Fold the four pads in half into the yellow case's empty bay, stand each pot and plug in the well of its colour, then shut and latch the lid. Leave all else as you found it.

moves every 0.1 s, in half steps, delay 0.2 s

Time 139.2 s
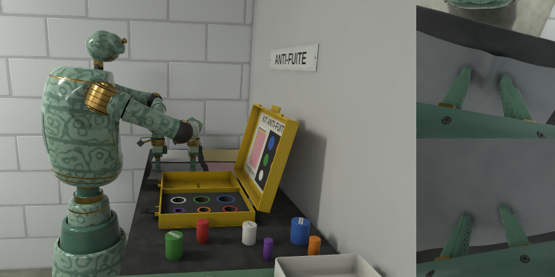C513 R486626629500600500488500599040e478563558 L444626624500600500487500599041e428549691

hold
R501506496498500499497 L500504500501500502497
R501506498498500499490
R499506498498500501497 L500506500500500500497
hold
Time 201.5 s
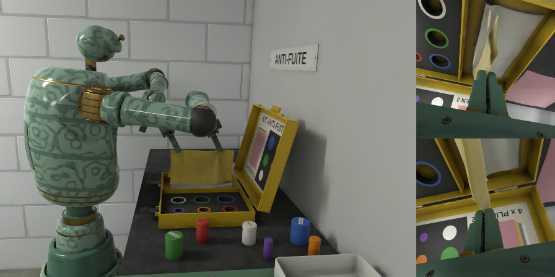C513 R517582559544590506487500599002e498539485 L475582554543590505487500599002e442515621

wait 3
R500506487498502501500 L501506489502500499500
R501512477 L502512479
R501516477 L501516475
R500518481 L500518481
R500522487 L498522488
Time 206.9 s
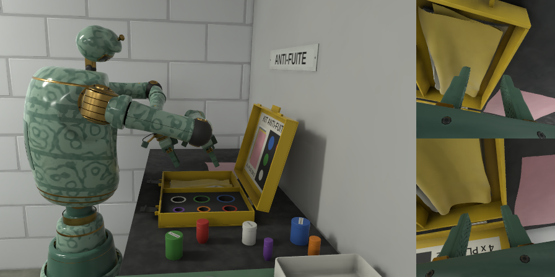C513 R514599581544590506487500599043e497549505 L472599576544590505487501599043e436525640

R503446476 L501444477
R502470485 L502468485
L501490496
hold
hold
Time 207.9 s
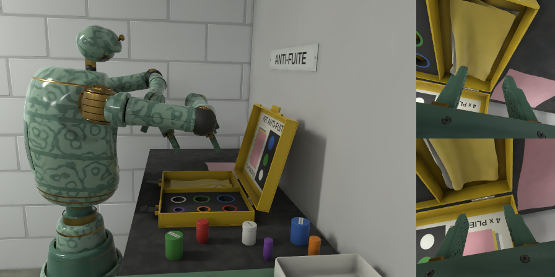C513 R515585576543590506487500599050e499542501 L473585571543590506487500599050e437516637

B515521504
B518525505
B521528505
B522530505
B523532506
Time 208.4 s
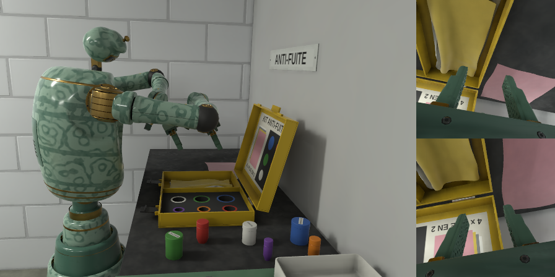C513 R517585589543590507486500599050e501542515 L475586584543590506486500599050e438516649

B524533506
B524533506
B523531506
B522530505
L499498496 B521528505
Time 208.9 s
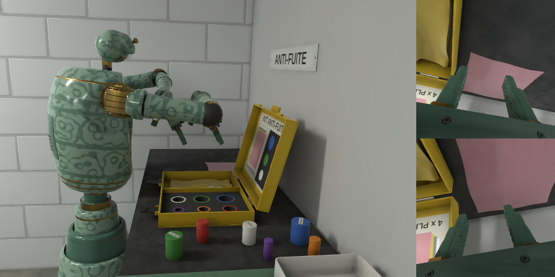C513 R519586614543590507483500599050e505542539 L477586608543590507484500599050e439516672

B518524505
B515520504
B512516503
R499498496 B508512502
B505507501
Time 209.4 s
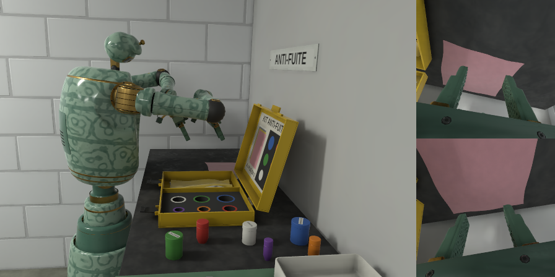C513 R521586634543590508482500598050e508542559 L479586627543590508482500598050e440516690

hold
hold
hold
hold
hold
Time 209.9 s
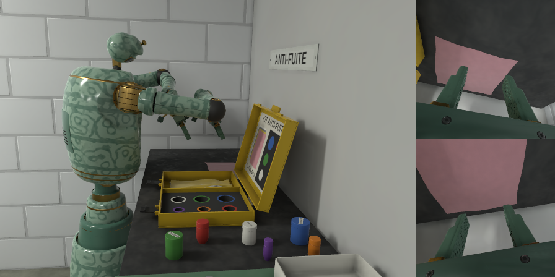C513 R521586638543590508481500598050e509542563 L480586631543590508482500598050e440516695

hold
hold
R518508499501502502500 L517508501501502502500
R537518497499504504500 L536518501499502504500
R547526496499504504500 L546526500499504504500
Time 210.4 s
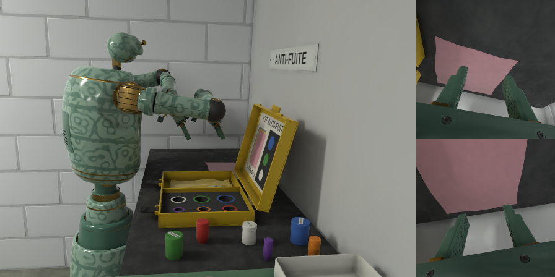C513 R521586638543590508481500598050e509542563 L480586631543590508482500598050e440516695

R549528495499504502500 L546528500499504504500
R551532495499504502500 L547532502499504502500
R551536495499502504500 L551536501499504502500
R553542496501502504500 L552542501499504502500
R553546496501504502500 L551546501499504502500
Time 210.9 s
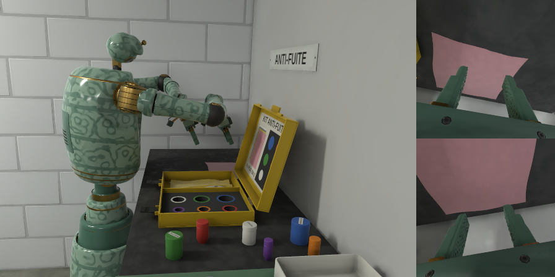C513 R535594638539592505485500599050e508548563 L493594632539592506485500599050e443527692

R549550497 L549550502
R544550499500500500500 L544552501
R540550500 L540552500
R535552500 L536550501500500500500
R529550499 L530550501
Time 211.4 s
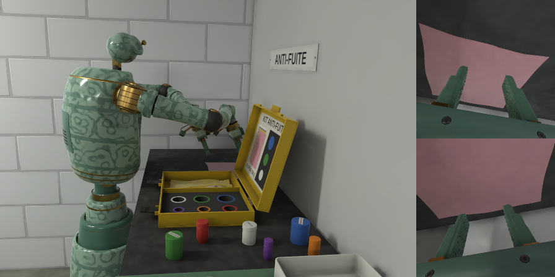C513 R549607637537593504487500599050e506555567 L506607632537593505487500599050e445540686

R525548501 L525548501
R521544502 L521546502
R515540502 L517542501
R509524501 L510526499
R502506501
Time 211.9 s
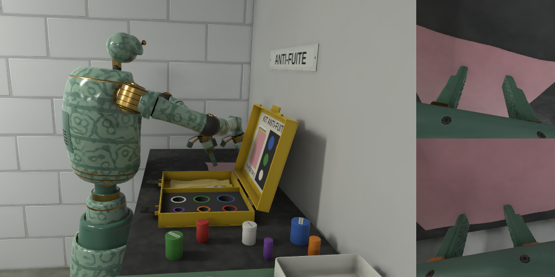C513 R556620637537593504487500599050e503559571 L514620633536593505487500599050e445548680

hold
hold
hold
hold
hold
R499498502
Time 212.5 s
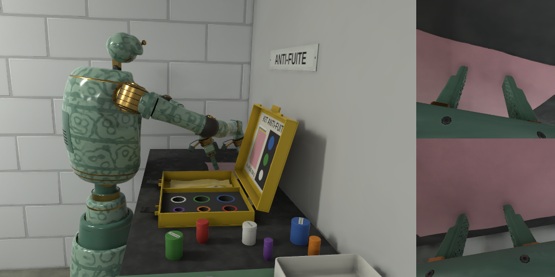C513 R557623637537593505487500599050e502560572 L515623633537593505487500599050e445550678

hold
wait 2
R499500498 L498500501
R500504500 L498504501
R500508500 L498506501
R498508501 L500506500
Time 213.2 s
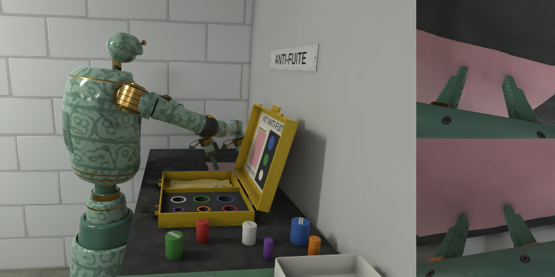C513 R557623638537593505487500599050e502560573 L515623633537593505487500599050e445550679

R498506501 L500504500
R498506501 L499504498
R498506499 L498506499
R499508498 L498506501
L498506501
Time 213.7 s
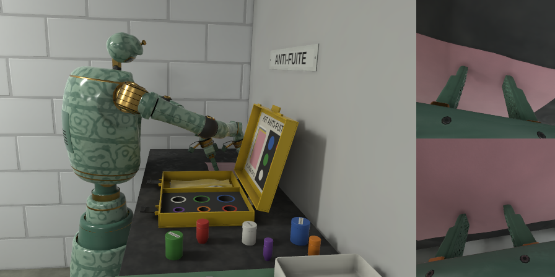C513 R557625638537593505487500599050e502561573 L515625633537593505487500599050e445552678

hold
hold
R499508498498500501495 L500506500500500500495
hold
R499508498
hold
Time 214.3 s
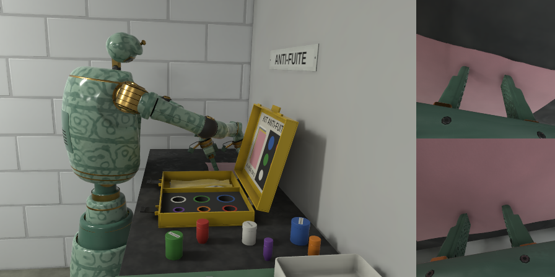C513 R557625638538592506487499599045e502561573 L515625633538593505487500599046e445552678

R499508498499500502495 L498508501501500502494
hold
L498506501
hold
R499506496498500501495 L498506501500500500495
hold
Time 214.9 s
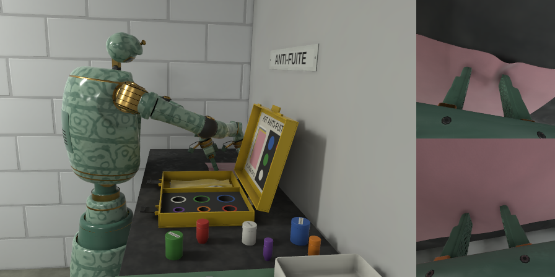C513 R557625638537593506487499599040e502561573 L515625633537593505487500599040e445552678

R501508496498500501497 L499506502501500502500
hold
R501508496498500501497 L500508500501500502495
hold
R501508496498500501497 L500506500500500500497
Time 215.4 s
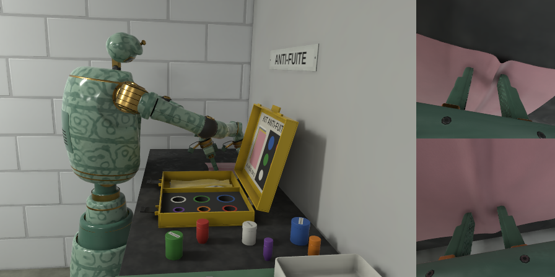C513 R557625638537593506487499599034e502561573 L515625633538593505488500599036e445552678

hold
R501508496498502501496 L499508502501500502496
hold
hold
L498506501
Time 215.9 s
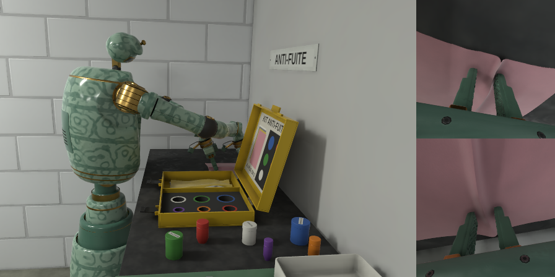C513 R557625638537593506487499599025e502561573 L515625633538593504488500599025e445552678

R501508496498500501495 L498506501500500500495
hold
L501508502
hold
R501508496498500501494 L501506502501500502494
hold
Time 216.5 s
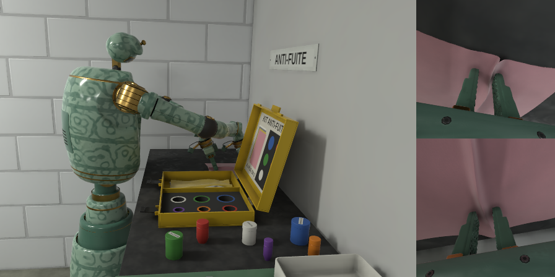C513 R557625638537593506487499599021e502561573 L515625633538592504488500599021e445552678

L500508500
hold
R501508496498500501495 L500506500500500500495
hold
R501508496498500501497 L500508500
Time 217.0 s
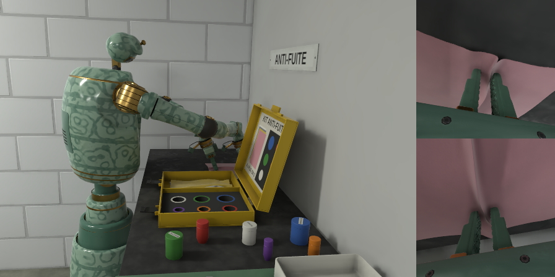C513 R557625638537593506487499599011e502561573 L515625633538593504488500599012e445552678

hold
R501508496498500501497 L500508500501500502496
hold
R501508496498500501505
L498506501
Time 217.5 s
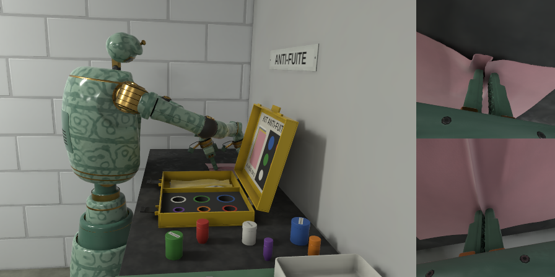C513 R557625638537593505487499599002e502561573 L515625633537593505488500599009e445552678

R501508496498502501495 L498506501500500500495
L500508500
hold
hold
hold
hold
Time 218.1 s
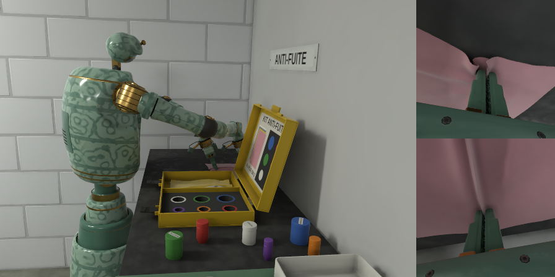C513 R557625638537593505488500599002e502561574 L515625633538592505488500599003e445552678

hold
hold
R501510498
hold
R501508498
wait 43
R501496498 L500494500
R499482498 L500480500
R499468498 L499468498
R496460499 L496460499
R496456499 L494456500
R496452499 L494452500
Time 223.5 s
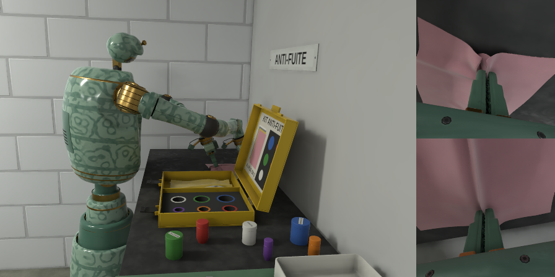C513 R557621637537593504488500599002e503560572 L515620633538593504488500599003e445550679

R491448499 L491450499
R489444497 L489446497
R482444497 L484444496501498502500
R480448496 L480446496
R478450496 L477450494
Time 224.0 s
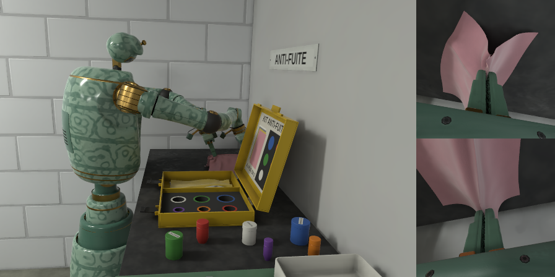C513 R555607637537593505488500599002e505555569 L513606633538593505488500599003e445542683

R476452497e508474485 L477454494
R477454494500500500500 L477456494
R480462496 L479462494
R487476498 L486478496
L496492499
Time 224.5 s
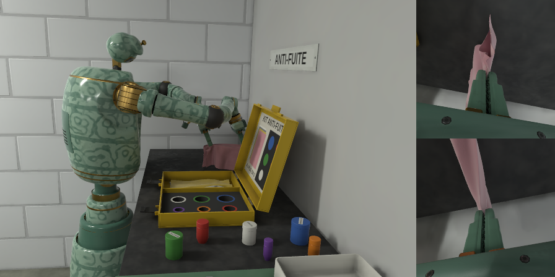C513 R549594636538593505487500599002e508549565 L507593631537593505487500599003e445532687

R500500500
hold
hold
hold
hold
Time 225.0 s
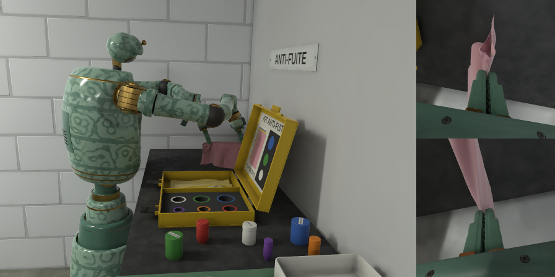C513 R548592636537593505487500599002e508547564 L506592631537593505487500599003e445530687

hold
hold
hold
hold
hold
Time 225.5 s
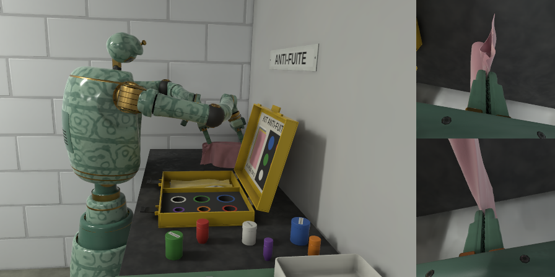C513 R548592636537593505487500599002e508547564 L506592631537593505487500599003e445530687

hold
hold
hold
hold
hold
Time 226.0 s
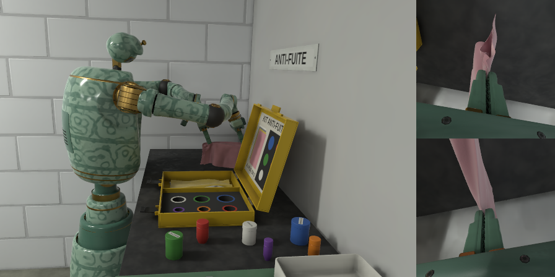C513 R548592636537593505487500599002e508547564 L506592631537593505487500599003e445530687

hold
hold
hold
hold
hold
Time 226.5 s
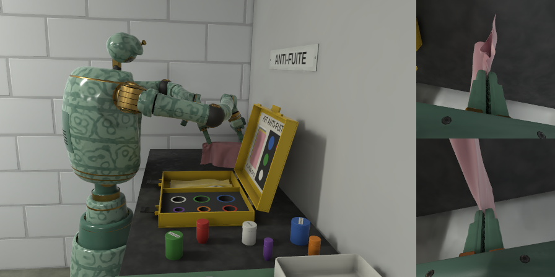C513 R548592636537593505487500599002e508547564 L506592631537593505487500599003e445530687

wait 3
R483492493 L483492491
R468484483502498499500 L467484481498498501500
R459478477 L456480474
R454476474500498500500 L453478470500498500500
R450476474498498501500 L450476467500496500500
R448476472499498502500 L448476466
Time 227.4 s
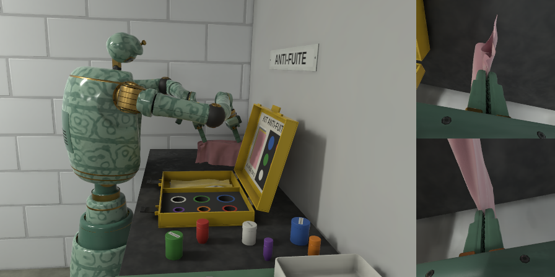C513 R539588631538592506486499599002e509546557 L498588626537593505486500599003e445525687

R448476472499496502500 L448476468500498500500
R450476474 L451478471500498500500
R458480477500498500500 L456480474501498502500
R465484481 L464484478501498502500
R479490487 L479490486
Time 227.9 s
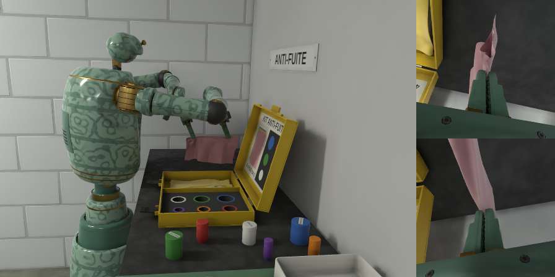C513 R527582625537593507483499599002e510542551 L486582618537593506484501599003e445518683

hold
L498498501
hold
hold
hold
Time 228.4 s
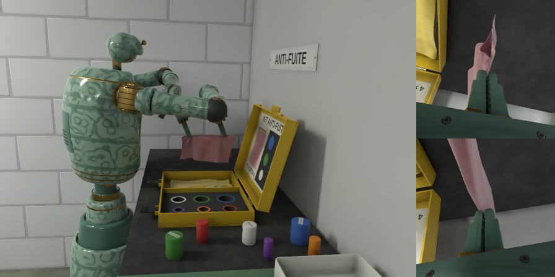C513 R524581623537593507483500599002e510539548 L482581616537593506483500599003e445515681

hold
B497496499
B492490499
B488483498
B484478496
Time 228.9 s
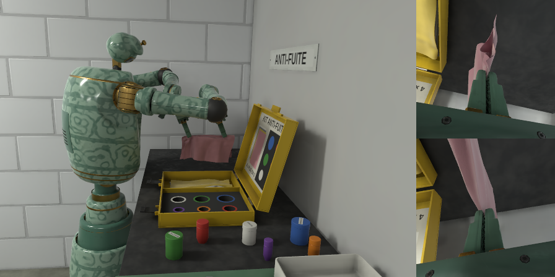C513 R523581621537593506483500599002e509539545 L482581614537593506483501599003e445515678

B480473496
B476469496
B474466495
B473464494
B473464495
